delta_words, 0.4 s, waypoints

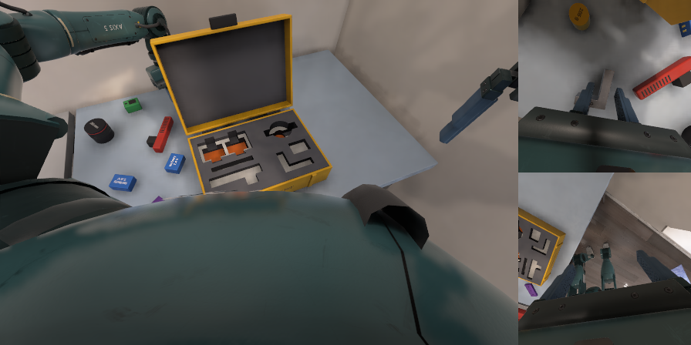R 308 223 172, 0 100 0, 91 0 -41, 110. L -223 462 524, 16 97 -20, -76 -1 -65, 38. Base. Head 24 59. Camera 496, 0 86 52, 100 0 0

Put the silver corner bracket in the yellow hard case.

R right 0 L down 6 tipaway 0
